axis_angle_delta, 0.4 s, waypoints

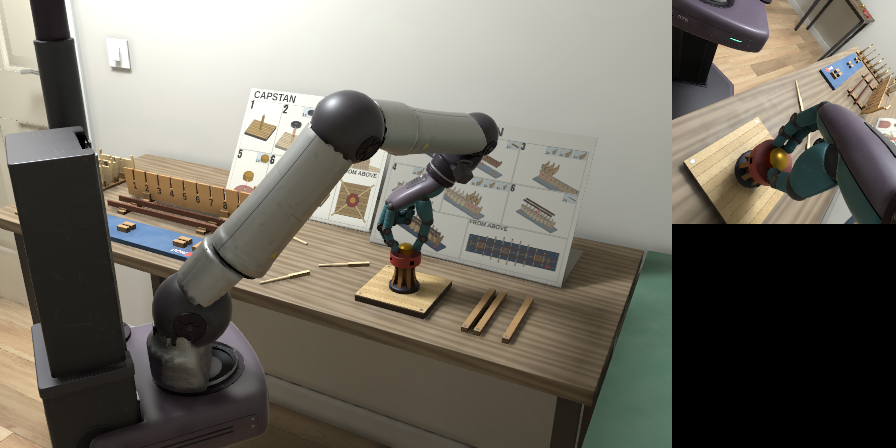R 486 101 905, 0 0 -100, -86 51 0, 25, tips 15 27 124, 24 67 125, 6 67 125, -10 40 66, -22 39 59. Base. Camera -116 -873 1439, 39 83 -40, 90 -43 -1

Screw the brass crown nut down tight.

position: 0.0 0.1 0.0; rotation: -0.77 -0.04 -0.64 0.1; gripper: 0.8; thumb: 0.0 0.6 -0.1; index: 0.0 -0.4 0.0; middle: 0.0 -0.5 -0.1; ring: 0.0 0.0 0.0; little: 0.0 0.0 0.0
base: 0.0 0.0 0.0
